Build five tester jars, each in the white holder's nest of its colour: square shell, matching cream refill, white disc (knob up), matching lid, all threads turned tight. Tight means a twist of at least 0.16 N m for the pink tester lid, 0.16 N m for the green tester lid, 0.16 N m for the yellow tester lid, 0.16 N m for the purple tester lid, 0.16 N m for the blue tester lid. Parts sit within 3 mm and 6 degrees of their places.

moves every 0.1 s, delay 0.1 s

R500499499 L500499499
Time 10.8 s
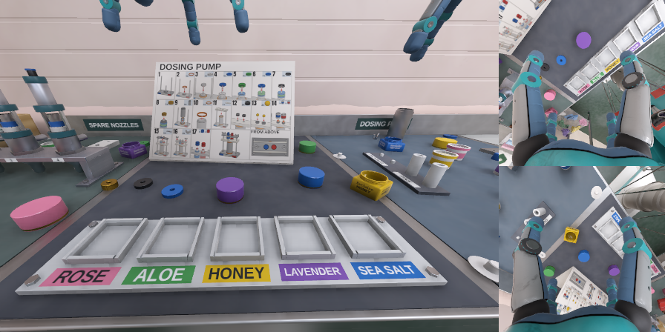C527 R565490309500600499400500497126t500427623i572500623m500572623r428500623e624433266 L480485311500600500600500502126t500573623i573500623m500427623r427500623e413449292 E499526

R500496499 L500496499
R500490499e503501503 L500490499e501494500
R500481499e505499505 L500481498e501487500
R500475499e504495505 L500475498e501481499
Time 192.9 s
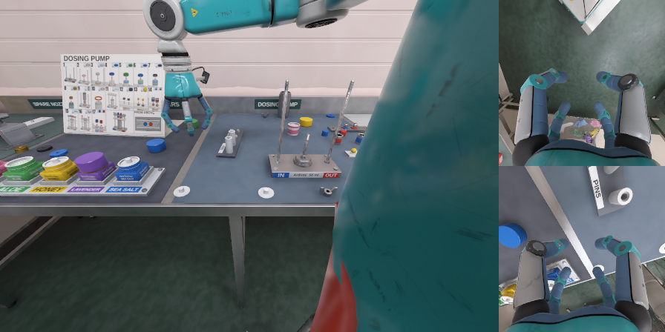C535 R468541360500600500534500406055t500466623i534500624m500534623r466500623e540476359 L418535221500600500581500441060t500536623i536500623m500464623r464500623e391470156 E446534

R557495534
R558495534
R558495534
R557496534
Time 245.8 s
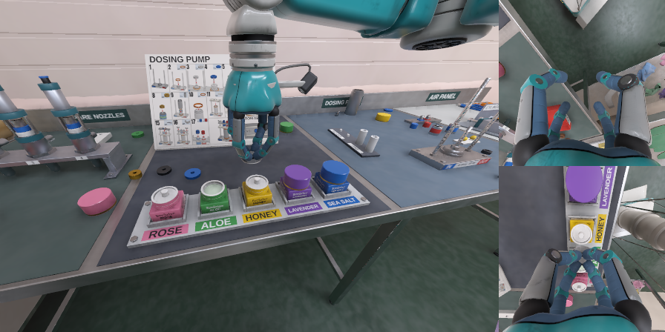C535 R496537314500600500452500413007t500490621i510500623m500511622r490500623e566488332 L407535249500600500548500412060t500536623i536500623m500464623r464500623e366465192 E471534

R456514492500497500500
R474519495
R491520498
R500514499
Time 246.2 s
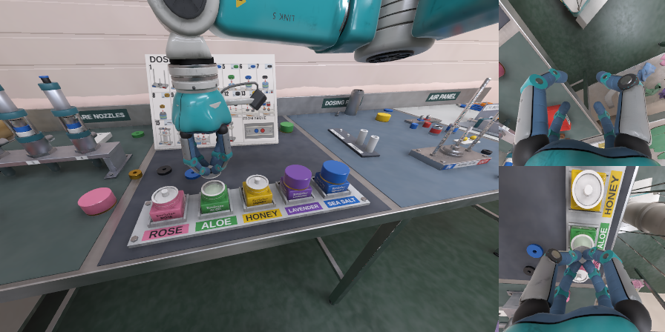C535 R483545311500600500454500411007t500490621i510500623m500511622r490500623e553492330 L407535249500600500547500412060t500536623i536500623m500464623r464500623e366465192 E471534

hold
R500500499
hold
hold
hold
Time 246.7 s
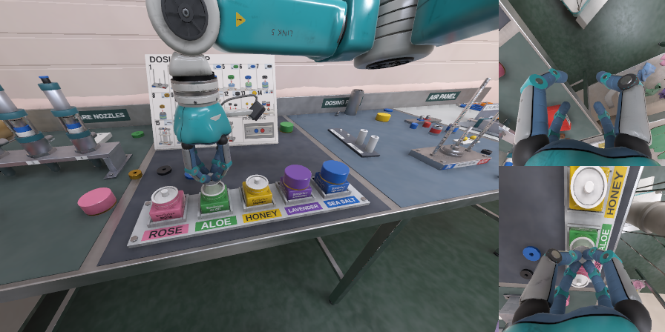C535 R483547311500600500454500411007t500490621i510500623m500511622r490500623e553493329 L407535249500600500547500412060t500536623i536500623m500464623r464500623e366465192 E471534

R501502500
R502506500
R502509500
R501510499
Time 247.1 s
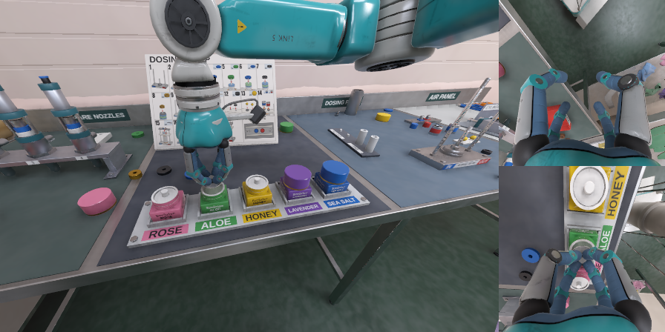C535 R484549312500600500454500411007t500490621i510500623m500511622r490500623e554494329 L407535249500600500547500412060t500536623i536500623m500464623r464500623e366465192 E471534

R500509499
R500507499
hold
Ri488501494m500487493r512501494
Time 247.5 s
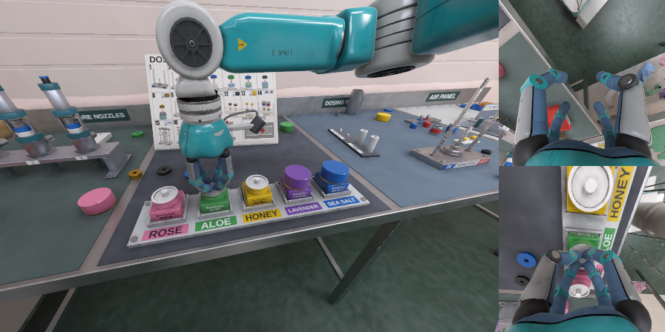C535 R484553311500600500454500411007t500490621i510500623m500511622r490500623e554496328 L407535249500600500547500412060t500536623i536500623m500464623r464500623e366465192 E471534

Ri488501494r512501494
Ri488501493r512501493
Rt500504498i491501495m500490495r509501495 L501496500500499500500t500502500i502500500m500498500r498500500
R501499500500499500500t500501499i497500498m500497498r503500498 L502486504500494500500
R501499500500498500500t500499500i501500500m500501500r499500500 L503476510500485500500
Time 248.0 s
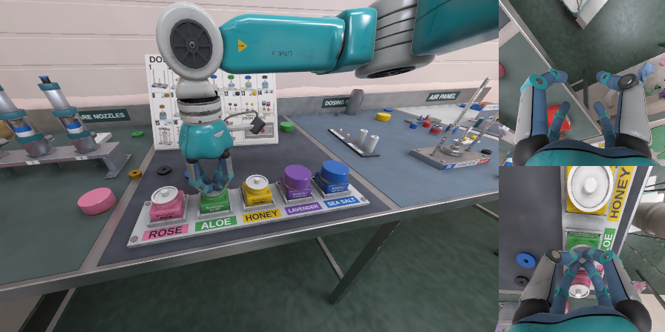C535 R484553312500600500454500411008t500490621i511500623m500511622r490500623e554496329 L407534250500600500549500413061t500537623i537500623m500463623r463500623e366464193 E471534

R500499500500498500500t500498500i502500500m500502500r498500500 L506480521500470500500e503493522
R500498499t500497500i503500500m500503500r497500500 L509492531500457500500
R500494499500500500500t500496500i504500500m500504500r496500500e499494501 L510500537500450500500
R502489500500502500500t500489501i512500500m500510500r488500500 L510504537501449499500
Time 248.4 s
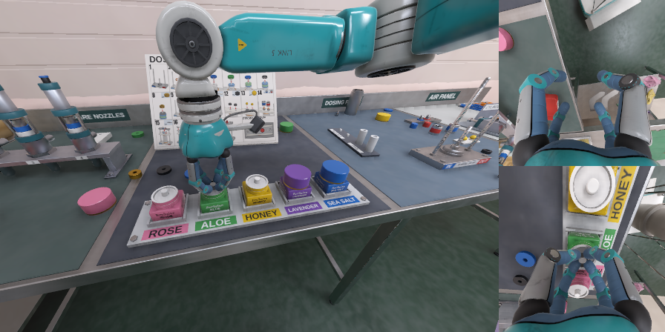C535 R484552311500600500456500410013t500487621i513500623m500514622r487500623e554495329 L410528260500600499584500446063t500538623i538500623m500462623r462500623e368464206 E471534

R512481504m500510500 L510506536501449500500
R524476508t500492501 L511507535500449500500
R537478514m500504501 L511506537501449500500
R548485517t500498501 L511506537501449500500
